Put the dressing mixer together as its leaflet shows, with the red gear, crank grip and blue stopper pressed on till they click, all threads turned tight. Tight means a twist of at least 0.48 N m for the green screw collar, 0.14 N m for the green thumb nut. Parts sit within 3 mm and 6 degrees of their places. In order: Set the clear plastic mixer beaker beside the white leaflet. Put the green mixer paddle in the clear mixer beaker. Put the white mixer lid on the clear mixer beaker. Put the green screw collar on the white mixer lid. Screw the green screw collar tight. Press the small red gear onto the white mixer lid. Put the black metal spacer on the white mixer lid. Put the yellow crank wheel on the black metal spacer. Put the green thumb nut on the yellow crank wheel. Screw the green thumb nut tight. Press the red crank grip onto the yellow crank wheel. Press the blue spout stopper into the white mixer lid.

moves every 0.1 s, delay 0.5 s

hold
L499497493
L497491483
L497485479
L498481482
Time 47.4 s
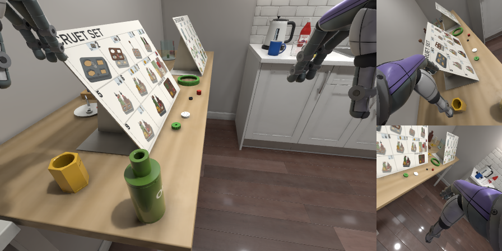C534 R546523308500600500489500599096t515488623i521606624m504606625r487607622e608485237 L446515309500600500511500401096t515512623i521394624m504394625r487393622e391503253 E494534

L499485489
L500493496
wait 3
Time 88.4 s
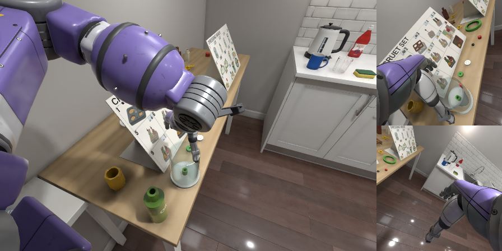C542 R593524289500600500547500588096t515488623i521606624m504606625r487607622e594476193 L496586332500600500542500409096t515522618i521384618m504384620r487384616e438512324 E528542

L472466540500514500500
L469472545500514500500
L468477547500514500500
L469482544501513501500
L474487537501511501500e488506493
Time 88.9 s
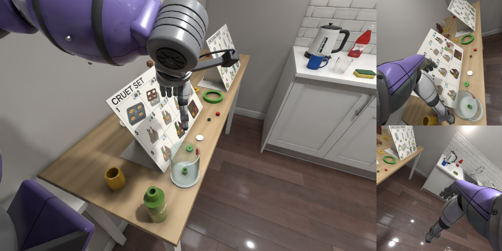C542 R593524289500600500547500589096t515488623i521606624m504606625r487607622e594476193 L491562339500600500523500403096t515522618i521384618m504384620r487384616e421505315 E528542

L481491527501508500500
L489493516501505500500
L495498507
hold
L500500500
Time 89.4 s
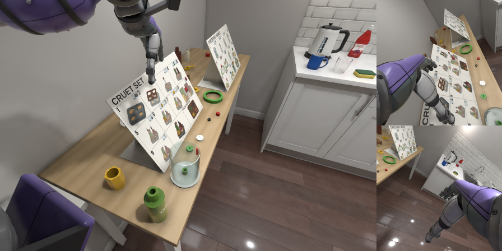C542 R593524289500600500547500588096t515488623i521606624m504606625r487607622e594476193 L475547362500600499498499400096t515522618i521384618m504384620r487384616e406513307 E528542

hold
Lm500501500
Lt500498501i498503502m500517502r500508503
Lt500494503i496506504m501552491r500535502
Lt500491505i495509505m502566467r501570476
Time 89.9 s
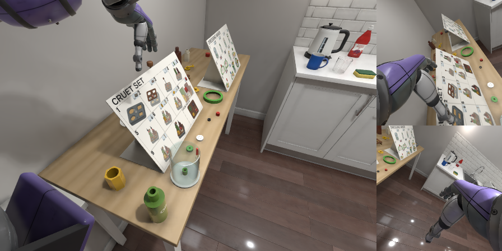C542 R593524289500600500547500588096t515488623i521606624m504606625r487607622e594476193 L469545370500600500490500401096t515522618i521384618m504384620r487384616e404514306 E528542

Lt500492504i496508504m502550458r502565456
Lm502523468r501538455
Lm501506486r500508472
Lm500502493r501501488
Lm500501495r501500494
B496501495
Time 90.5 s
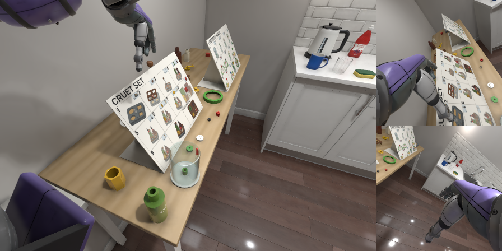C542 R593524289500600500547500588096t515488623i521606624m504606625r487607622e594476193 L469544370500600500490500401092t515518620i517389622m504434611r489422616e404514306 E528542

B486504483
B476506472
B473507469
B482504480
B492504488
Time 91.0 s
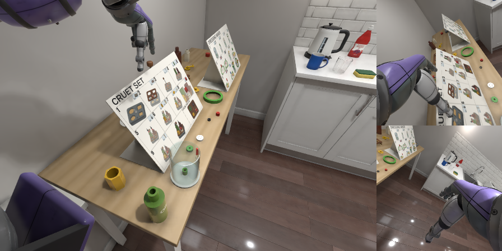C542 R593524289500600500547500588096t515488623i521606624m504606625r487607622e594476193 L469544370500600500490500401072t515513623i515394624m506456576r490460568e404514306 E528542

B496510481
B492518465
B487526450
B484530441
B483531439
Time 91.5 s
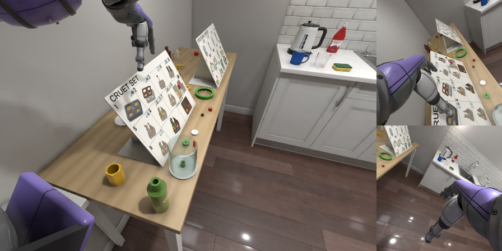C541 R594523289501600501547499588096t515488623i521606624m504606625r487607622e595476194 L469544370500600501490501401072t515513623i515394624m506457574r490460567e405514308 E528542

B485528445
B488522456
B493514472
B497506489
hold
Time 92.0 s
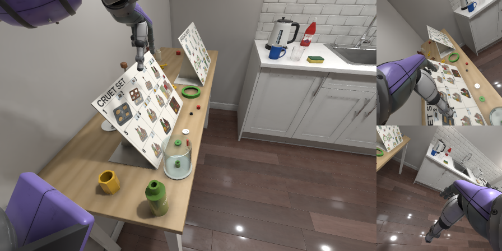C541 R593524289500600501547499589096t515488623i521606624m504606625r487607622e594476193 L469544370500600500490500401072t515513623i515394624m506457574r490460567e404514307 E528542

hold
hold
hold
hold
hold
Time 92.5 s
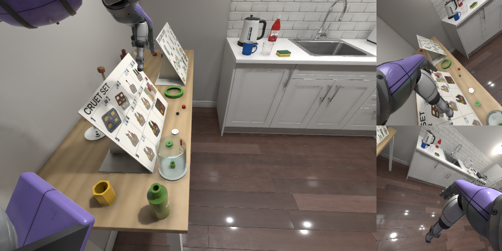C542 R594524289500600500547499588096t515488623i521606624m504606625r487607622e595476193 L469544370500600500490500401072t515513623i515394624m506457574r490460567e405514306 E528542

hold
hold
hold
hold
hold
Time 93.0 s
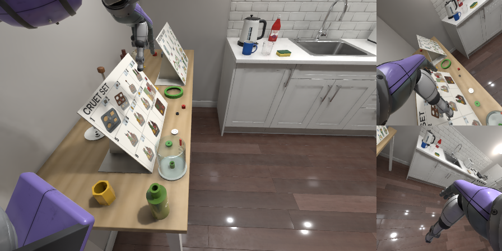C542 R593524289500600500547500588096t515488623i521606624m504606625r487607622e594476193 L469544370500600500490500401072t515513623i515394624m506457574r490460567e404514306 E528542

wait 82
L488500503t500491502i500509502
L475500507501499500500t500485502i500514502
L464501510t500485500i500516498
L457501511502499500500t500488495i500512493
L454501512502499500500t500491490i500511486
L453501513502499500500t501489484i501511485
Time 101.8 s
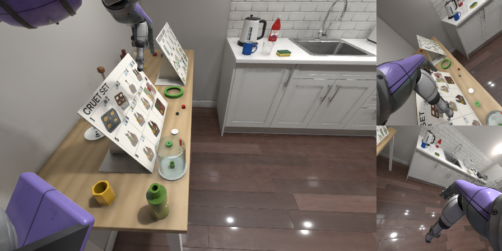C542 R593524289500600500547500588096t515488623i521606624m504606625r487607622e594476193 L469545370500600500490500401072t515512623i515394624m506457574r490460567e404514306 E528542

L453501513501499500500t500490486i501510489
L452502513501498500500t500488491i501510495
L453501512502498500500t501489497
L454501512502499500500t501495499i501505500
L455503514502499500500i501504500
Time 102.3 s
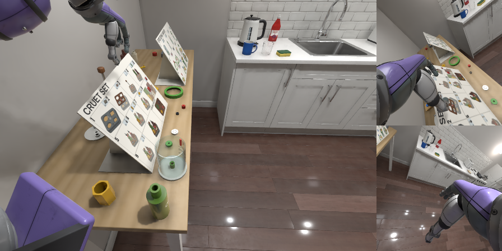C542 R593524289500600500547500588096t515488623i521606624m504606625r487607622e594476193 L448545375500600503491503400039t516491618i515418615m506457574r490460567e396521300 E528542

L456507517502499500500
L462514523502499500500t500499500i500502500
L469520528t500496500
L480527531501499501500
L488532532t500498499i500504499m500500499r500500499e511491515
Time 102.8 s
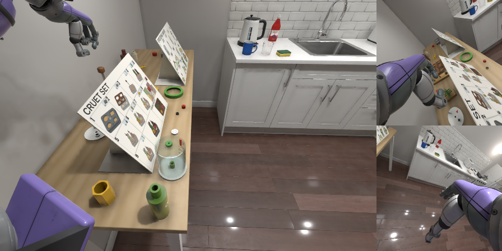C542 R593524289500600500547500588096t515488623i521606624m504606625r487607622e594476193 L423545382501600506494506400018t517477607i517431607m506457574r490460567e391528294 E528542

L494535529t500499500i500501500m500499500e513491517
L497535525t500498499i500502499
L500534519t501499501i500499501m500500501
L502531514
L503532511
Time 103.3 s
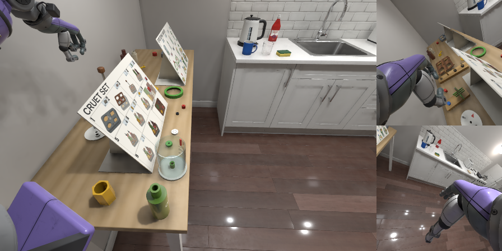C542 R593524289500600500547500588096t515488623i521606624m504606625r487607622e594476193 L406556396501600507495507400014t517474606i517433607m506457574r490460567e392528296 E528542

L503533509
L504533508
L504531507
L503528506
L502522505
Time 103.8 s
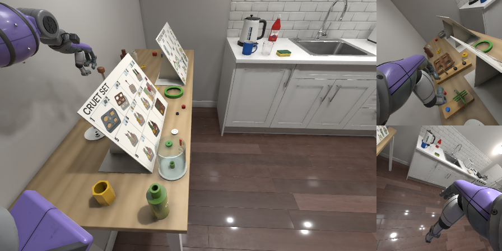C542 R593524289500600500547500588096t515488623i521606624m504606625r487607622e594476193 L405573406500600508495508400012t518472607i518434608m506457575r490460566e399526304 E528542

L502514503
hold
hold
hold
L498507500
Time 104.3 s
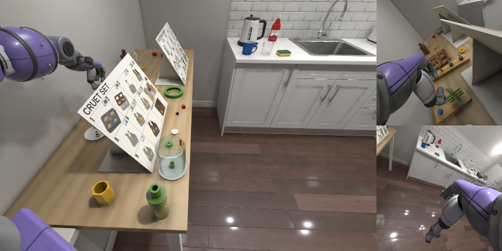C542 R593524289500600500547500588096t515488623i521606624m504606625r487607622e594476193 L406590410500600508495508400012t518472607i518434608m506457575r490460566e404530309 E528542

L497515501500501500500
L497518501
L499517501
L499515500e505503504
L500513500
L500507500
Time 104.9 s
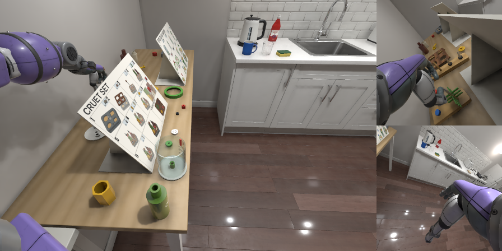C542 R593524289500600500547500588096t515488623i521606624m504606625r487607622e594476193 L406593411500600508495508400012t518472607i518434608m506457575r490460566e406531311 E528542

hold
hold
Lt499497500i500503500
Lt500495500i501505500
L500501500i501505500
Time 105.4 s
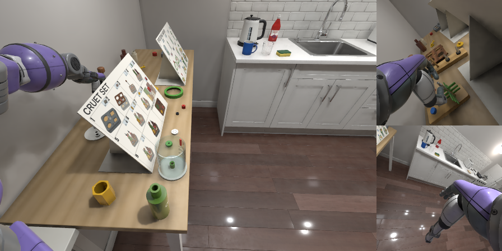C542 R594524289500600500547500588096t515488623i521606624m504606625r487607622e594476193 L405601411500600508495508400012t518472607i518434608m506457575r490460566e408534313 E528542

Li500506500
L500500500t500498500i500505500
Li501505500
Lt500498500i501506500
Lt500497499i501506499
Lt500496499i500505499
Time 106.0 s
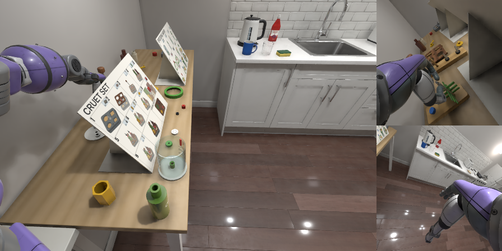C542 R594524289500600500547500588096t515488623i521606624m504606625r487607622e594476193 L405602411500600508495508400006t518469607i518438608m506457575r490460566e408535313 E528542

hold
Lt500499498i500503498m500500499
Lt500497497i501505496m500500497r500500498
Lt501494496i502507495r500500497
Lm500500497
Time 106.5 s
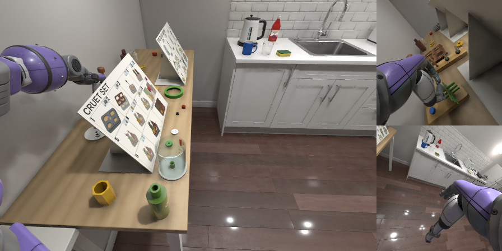C542 R594524289500600500547500588096t515488623i521606624m504606625r487607622e594476193 L405602411500600508495508400000t518465607i519446608m506457574r490460566e408535313 E528542

Lt501493497i502508496m500500497r500500497
Li500508496m500500497r500500497
Lm500500497
L500498500i499507496m500500497r500500497
L500488500
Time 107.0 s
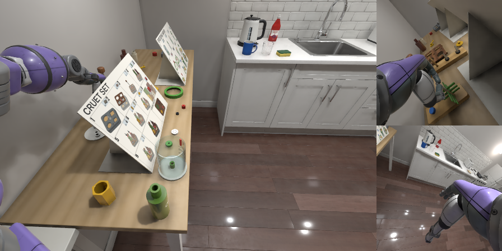C542 R594524289500600500547500588096t515488623i521606624m504606625r487607622e594476193 L405602411500600508495508400000t518465606i519447608m506457572r490460564e408535313 E528542

L500476500m500500497r500499497
L500468499
L500464498
L500463497m500499498r500499499
L500462495499499500500
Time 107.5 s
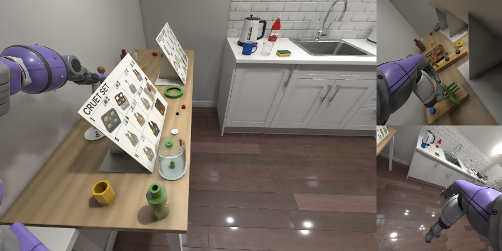C542 R594524289500600500547500588096t515488623i521606624m504606625r487607622e594476193 L405602411500600508495508400000t518465607i519447609m506457568r490460560e408535313 E528542

L499457488499498500500
L499450482500497500500m500499499r500499499
L499445477500497500500
L500442475500497500500
L500444474499496500500
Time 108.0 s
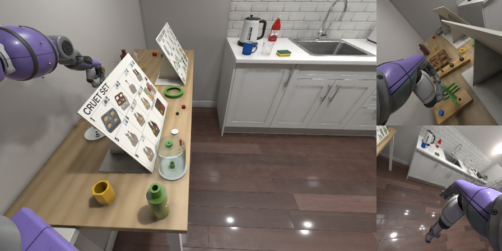C542 R594524289500600500547500588096t515488623i521606624m504606625r487607622e594476193 L406586410500600508495508400000t518465607i519447609m506456564r490458557e404529309 E528542

L502443473499496500500
L510446470499496500500
L520453468499496500500
L532461466499496500500
L541471466499497500500
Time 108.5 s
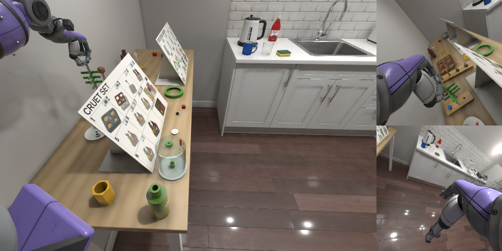C542 R594524289500600500547500588096t515488623i521606624m504606625r487607622e594476193 L405560401500600509499509400000t518465607i519447609m506455563r490457556e396526300 E528542

L548481466499497500500
L552487466499497500500
L554493466499497499500
L555498467499496499500
L553506467498494500500e512485510
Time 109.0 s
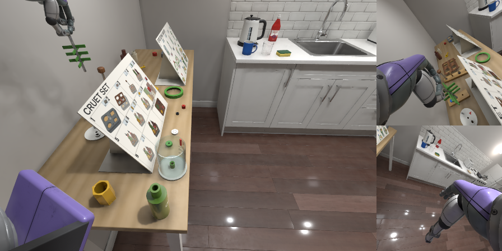C542 R594524289500600500547500588096t515488623i521606624m504606625r487607622e594476193 L413533385499600509508509401000t518465607i519447609m506455563r490457556e392524296 E528542

L554513466498492500500e515483512
L551521467499490500500e517482512
L549529468499489500500e521481516
L547532469499488499500e526479518
L544534471498488499500
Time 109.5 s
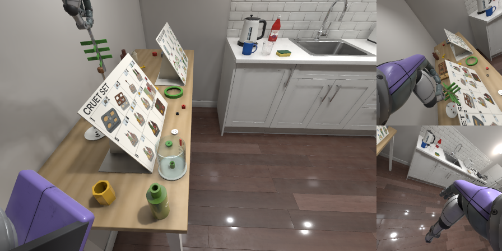C542 R594524289500600500547500588096t515488623i521606624m504606625r487607622e594476193 L439526367499600509515509402000t518465607i519447609m506455563r490457556e394521298 E528542

L542536472499488500500
L538534475499489500500e540477520
L529534481499492499500e534478513
L516532489500496499500
L507533494499498500500
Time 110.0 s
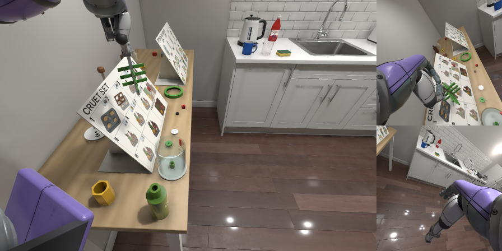C542 R593524289500600500547500588096t515488623i521606624m504606625r487607622e594476193 L465538350498600509533509406000t518465607i519447609m506455563r490457556e404511305 E528542

L503532498
L501528500
L500524500
L500514499
Lt500493497i502508494
